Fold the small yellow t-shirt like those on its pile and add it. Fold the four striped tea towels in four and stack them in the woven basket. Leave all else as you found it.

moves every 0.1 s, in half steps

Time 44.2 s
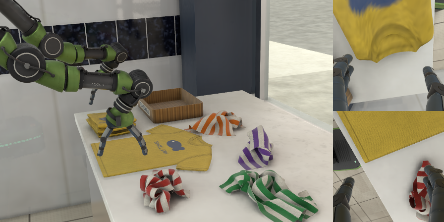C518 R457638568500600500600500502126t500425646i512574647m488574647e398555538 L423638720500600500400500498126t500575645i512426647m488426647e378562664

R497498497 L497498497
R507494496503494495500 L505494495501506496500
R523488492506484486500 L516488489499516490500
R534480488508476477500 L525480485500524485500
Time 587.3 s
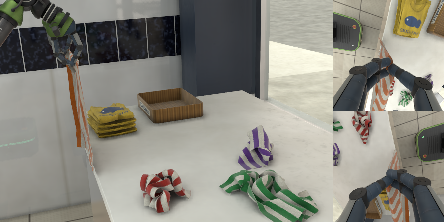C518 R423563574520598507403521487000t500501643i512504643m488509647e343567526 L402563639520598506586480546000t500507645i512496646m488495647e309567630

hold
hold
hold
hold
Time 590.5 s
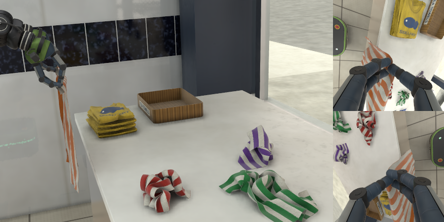C518 R412580570539591509409540487000t500501643i512505643m488509647e320561500 L390580635537591516581459543000t500507645i512496646m488495647e275560639

R520544505504500520500 L519546507485500515500
R539526512500500515500 L539528514491500511500
R555512520499500511500 L555514520494500510500
R564508521498500509500 L564506521496500509500
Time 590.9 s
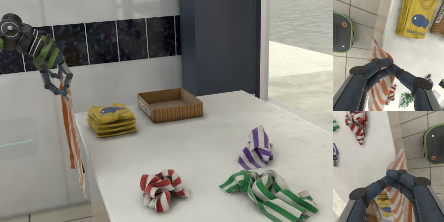C518 R416586571531595510406532487000t500501643i512504643m488509647e322563507 L394586637531595510583468545000t500507645i512496646m488495647e281563634

R566506521498500509500 L567504523
R566504521498500507500 L566504521498500507500
R564502521498500507500 L564502521498500507500
R564502521496500507500 L564502521498500509500
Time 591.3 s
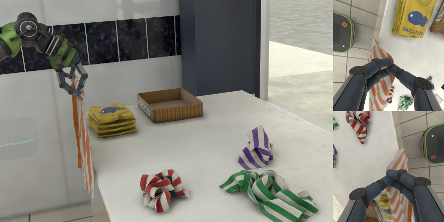C518 R426587575526596509405527487000t500501643i512504643m488509647e331566516 L405587640527596509584472546000t500507645i512496646m488495647e293566631

R564502521496500507500 L564502521498500507500
R564502521498500507500 L564502521498500507500
R564502521498500507500 L564502521498500507500
R562504520498500507500 L562504520498500507500
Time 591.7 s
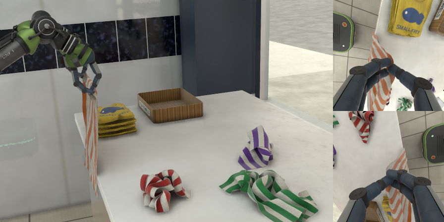C518 R437588578522597507404523487000t500501643i512504643m488509647e341567525 L415588643523597507586477546000t500507645i512496646m488495647e306567631

R559512519 L559512519498500507500
R557522517499500504500 L557522519
R555528518 L555528520
R553532518 L553532518
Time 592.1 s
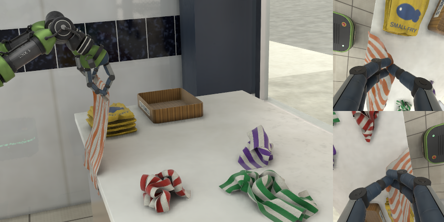C518 R446590581519598506403520486000t500501643i512504643m488509647e349566530 L425590647519598506586480546000t500507645i512496646m488495647e317567631

R553532518500500500500 L553532518500500500500
R553534518 L553534518
R555534518500500500500 L555532518500500500500
R555534518 L553534518
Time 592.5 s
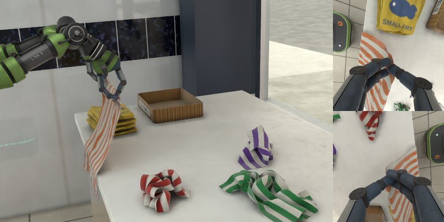C518 R455596584519598506403520486000t500501643i512504643m488509647e356565534 L433596649519598506586481546000t500507645i512496646m488495647e324566632

R555534518501500502500 L555532518500500500500
R553532518 L553534518
R552532516 L553534518498500501500
R552534516500500500500 L553534518
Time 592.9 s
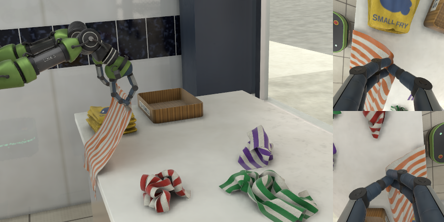C518 R464601587518598506403518486000t500501643i512504643m488509647e363564538 L442602652518598506587481546000t500507645i512496646m488495647e331564633

R552534516 L552532516
R555534518500500500500 L554532516501500502500
R555532518 L554532516
R555532518 L555532518
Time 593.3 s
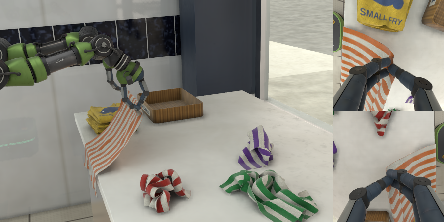C518 R472607590517598506403518486000t500501643i512504643m488509647e370561541 L451607655517598505587482547000t500507645i512496646m488495647e340561634

R553532518498500501500 L553534518
R551532517 L551532517500500500500
R537522512 L535522513
hold
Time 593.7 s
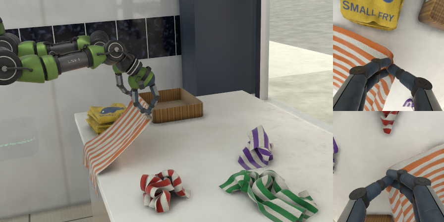C518 R481612593517598505402517486000t500501643i512504643m488509647e378557545 L459612658516599506587483547000t500507645i512496646m488495647e348558635

hold
R498498499502500499500
L498498499
R498498499
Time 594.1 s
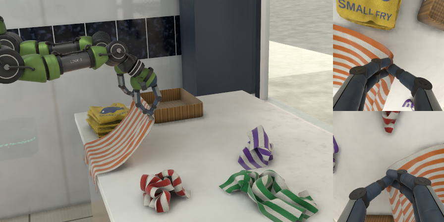C518 R481613593517598505402517486000t500501643i512504643m488509647e379557546 L460613658517598506587483547000t500507645i512496646m488495647e349557636

hold
hold
hold
hold
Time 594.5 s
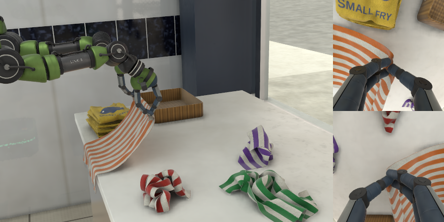C518 R482613593517598506402517486000t500501643i512504643m488509647e379557546 L460613658517598506587483547000t500507645i512496646m488495647e349557636

hold
hold
hold
hold
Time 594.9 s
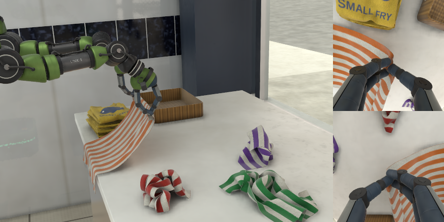C518 R482613593517598506402517486000t500501643i512504643m488509647e379557546 L460613658517598506587483547000t500507645i512496646m488495647e349557636

hold
hold
R511500503 L511500503
R523500508 L523500508
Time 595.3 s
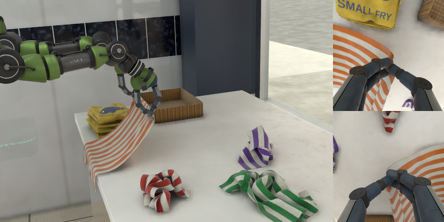C518 R482613593517598506402517486000t500501643i512504643m488509647e379557546 L460613658517598506587483547000t500507645i512496646m488495647e350557636

R535502513499500498500 L535500513499500498500
R539502514 L541502513501500498500
R542502515501500498500 L541502513
R541502513501500498500 L541502513501500498500
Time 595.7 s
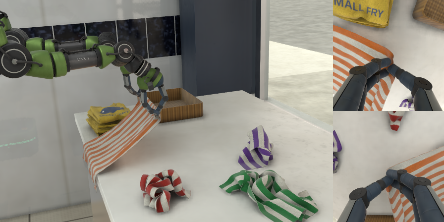C518 R488614595517598505403518486000t500501643i512504643m488509647e385553549 L467614660517598506587482546000t500507645i512496646m488495647e356554637

R541502513501500496500 L539500514501500496500
R541500513 L539500514
R539500514 L539500514
R537500512501500498500 L539500514501498498500
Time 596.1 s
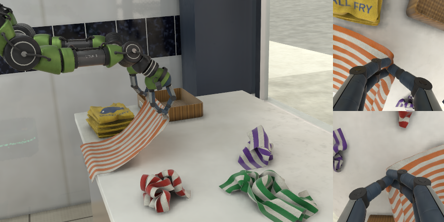C518 R495614597519598506403519486000t500501643i512504643m488509647e391549552 L473614662519598506586481546000t500507645i512496646m488495647e362549638

R527500509
L514500506
L504498501499500498500
hold
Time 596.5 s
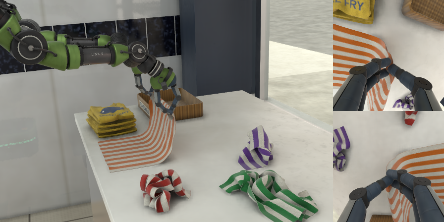C518 R499615599519598506403520486000t500501643i512504643m488509647e395546553 L477615664519598507586480547000t500507645i512496646m488495647e366546639

hold
hold
hold
hold
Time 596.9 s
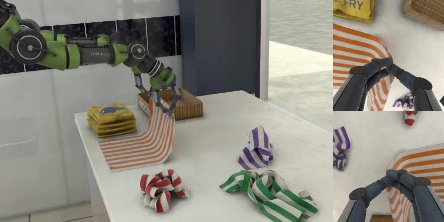C518 R498615599519598506403520486000t500501643i512504643m488509647e395546553 L477614664520598506586480547000t500507645i512496646m488495647e366546639

hold
hold
hold
hold
hold
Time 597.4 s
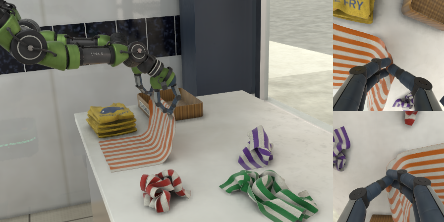C518 R499615599519598506403520486000t500501643i512504643m488509647e395546553 L477614664520598506586480547000t500507645i512496646m488495647e366546639

hold
R487508497500498500500 L485510498501502502500
R474520497499496502500 L472520497503504503500
R463530494 L461530494504504505500
R457532494499494502500 L457532494504506505500
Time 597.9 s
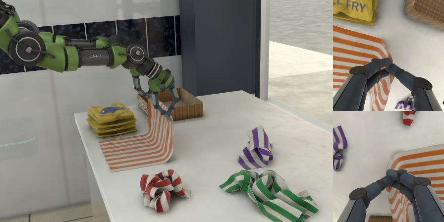C518 R496617598519598506403519485000t500501643i512504643m488509647e393547552 L474617664518598507587481546000t500507645i512496646m488495647e364548639

R457534494499494502500 L457534494
R457534494499494502500 L457536494502506506500
R457536494497494505500 L457536496504506505500
R459536493 L457536496504506505500
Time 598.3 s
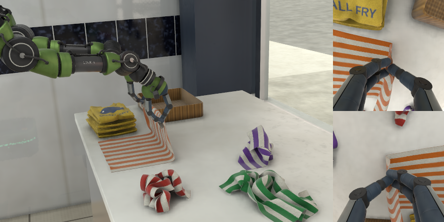C518 R490623597517598506403518482000t500501643i512504643m488509647e389551551 L468623663516598508589482543000t500507645i512496646m488495647e360551638

R459536493497494505500 L459534495504506505500
R459534493 L457534494504504505500
R457534494499494504500 L459534493502504506500
R457536494 L457536494502504506500
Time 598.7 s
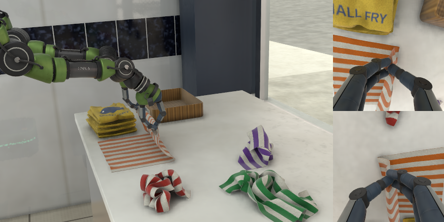C518 R483628597514599505403515479000t500501643i512504643m488509647e385553549 L462629662513599509590484540000t500507645i512496646m488495647e355554637

R459536493499496502500 L459536493502504506500
R458538491497498505500 L459538493502502506500
R460536491 L460538492502502506500
R460536491497500505500 L460536491502500506500
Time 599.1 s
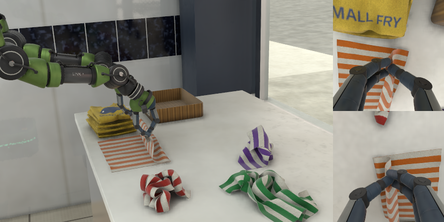C518 R477634595512599504403513477000t500501643i512504643m488509647e381555548 L456634661510599510591487539000t500507645i512496646m488495647e351556637

R460536491 L460538491
R460536492499500504500 L460538491502500506500
R460538491499500504500 L460538491
R460538491499500504500 L458538491502500506500
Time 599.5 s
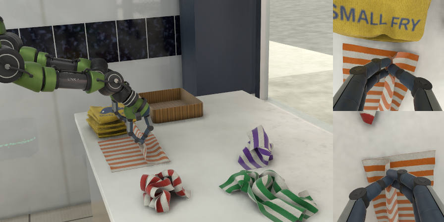C518 R471640594510599503403511477000t500501643i512504643m488509647e378557547 L450641660508599510592489538000t500507645i512496646m488495647e348558636

R460538491499500504500 L460538491
R460538491499500504500 L460536491502500506500
R459538489497500505500 L460536491
R460538491 L460536491502500506500
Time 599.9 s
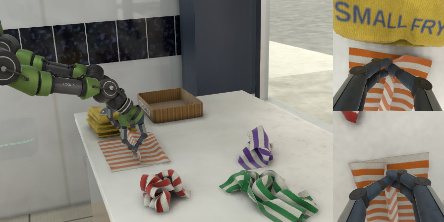C518 R465647593508600503403508477000t500501643i512504643m488509647e375558546 L444647658505599511592491538000t500507645i512496646m488495647e345559635

R460536491499500504500 L460536491502498506500
R462536490499500504500 L462536492
R471526494 L471526494501500504500
hold
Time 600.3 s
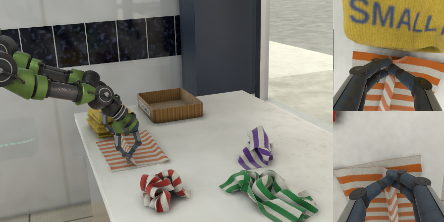C518 R460652591505600502403506477000t500501643i512504643m488509647e373559545 L438652657502599512592493539000t500507645i512496646m488495647e343560634

R493504498 L493504498
hold
hold
hold
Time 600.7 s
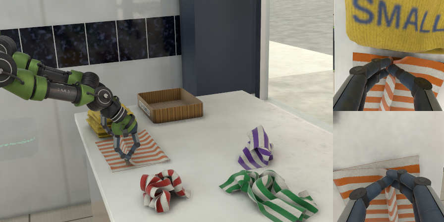C518 R459653591505600502403505477000t500501643i512504643m488509647e373559545 L437653657502599512592494538000t500507645i512496646m488495647e343560634

hold
hold
hold
R498496499
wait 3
R493504496 L490504494
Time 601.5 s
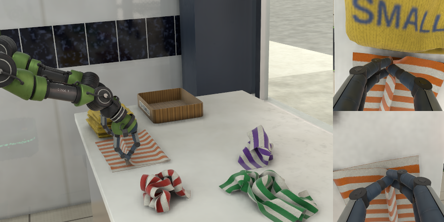C518 R459653591505600502403505477000t500501643i512504643m488509647e373560545 L437653657502599512592494539000t500507645i512496646m488495647e343560634

R490508493499500502500 L485508490498500501500
R487514489 L480512487
R486514487 L479514485497498503500
R486516487499500502500 L479514485
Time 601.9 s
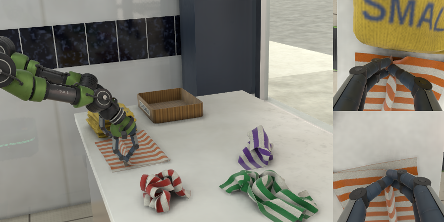C518 R457655590504600501403504477000t500501643i512504643m488509647e373560544 L435655655501599511592495539000t500507645i512496646m488495647e341561634

R486516487 L479516485497498503500
R486516487499500502500 L477516484497500503500
R486516487499500502500 L479516485
R489512491 L484510488
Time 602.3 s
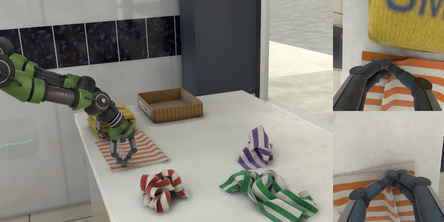C518 R456657588503600501403503477000t500501643i512504643m488509647e372560544 L432657653499600509592497539000t500507645i512497646m488495647e340561633

hold
L495500497
hold
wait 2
R495498497t500518489m500479490 L496500499i500517491m500518490
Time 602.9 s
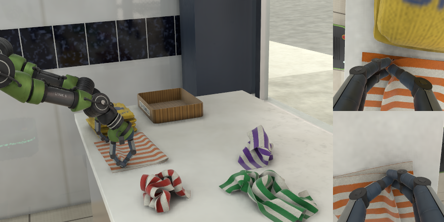C518 R455658588502600500403502477000t500501643i512504643m488509647e372560544 L431658652499600509592497539000t500507645i512497646m488495647e339562633

R493498496t500506495i500500499m500489494 L493500498t500489493i500506495m500508495
R491500496t500484502i500516503m500508499 L491500498t500510500i500487500m500488500
R491500496t500472502i500524503m500520499 L489498497t500523501i500473501m500479500
R491498496t500465503m500522499 L489498497t500527502i500473501m500478501
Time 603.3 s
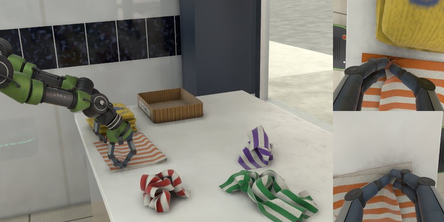C518 R454658587502600500403502477009t500489644i512515645m488515646e371561543 L430658652499600509592497539010t500514644i512487646m488487646e338562633

R491498496i500519501m500520500 L489498497t500521501i500479500m500479500
R491498496501498502500t500488500i500510500m500510500 L491498496t500510500i500490500
R489498497t500497500 L491498496t500503500i500496500m500493500
R489498497i500502500m500501500 L491498496
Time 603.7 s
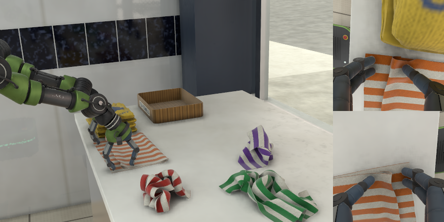C518 R453658587502600501403502477050t500465645i512533646m488533646e370561543 L429658652499600509592497539050t500534645i512467646m488468646e337562633

R488498495500500500500 L491498496
L491498496498500501500
R491498496 L489500497
R491498496 L489500497
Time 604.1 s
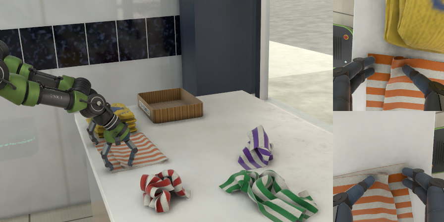C518 R451658586502600501403502477050t500466645i512533646m488533646e368562542 L428658651499600508592498539050t500534645i512467646m488467647e335563633

R489500497 L489500499
R489500497 L491498498
R489500497 L491498496
R491498496 L491498496
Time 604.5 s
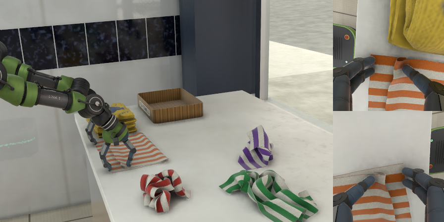C518 R450658586502600501403502477050t500466645i512533646m488533646e367562541 L426658651499600508592498539050t500534645i512467646m488467647e334563633

R491498496 L489498497
hold
R495498497
hold
